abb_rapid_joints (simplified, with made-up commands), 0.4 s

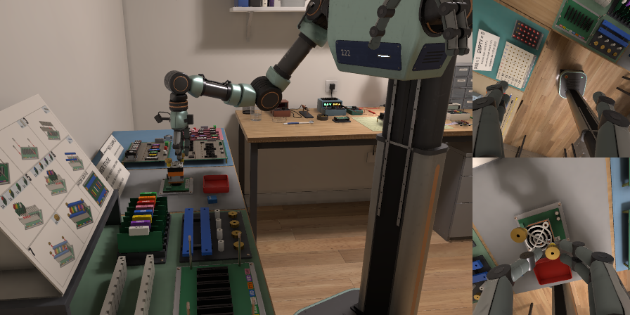R joints 23 22 83 21 -106 123, 524 -383 114, 0 1 -100, -59 -81 0, 26, tips 0 -23 146, 12 21 147, -12 21 146. L joints -2 146 113 -36 69 -77, 411 362 495, 0 0 -100, 0 -100 0, 126, tips 0 75 145, 12 -74 147, -12 -74 147. Torso joints 806. Base. Camera 948 782 526, -45 -83 -33, -88 48 0
T_ROB_R: MoveAbsJ [22.6,22.1,82.7,21.4,-105.7,123.5], v10, fine, tool0;
T_ROB_R: g_MoveTo 26.3;
T_ROB_R: Set_thumb [0.0,-22.6,146.0];
T_ROB_R: Set_index [11.5,20.9,146.7];
T_ROB_R: Set_middle [-11.5,20.7,146.4];
T_ROB_L: MoveAbsJ [-1.7,146.4,112.9,-36.2,69.3,-76.7], v10, fine, tool0;
T_ROB_L: g_MoveTo 126.1;
T_ROB_L: Set_thumb [0.0,75.1,145.4];
T_ROB_L: Set_index [11.5,-74.1,146.5];
T_ROB_L: Set_middle [-11.5,-74.1,146.5];
Set_torso [805.9];
Set_base [0.0,0.0,0.0];

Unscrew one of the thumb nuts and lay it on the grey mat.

T_ROB_R: MoveAbsJ [22.8,22.2,82.5,21.5,-105.6,168.5], v10, fine, tool0;
T_ROB_R: g_MoveTo 26.1;
T_ROB_R: Set_thumb [0.0,-22.6,145.9];
Set_base [-0.1,-0.1,0.0];
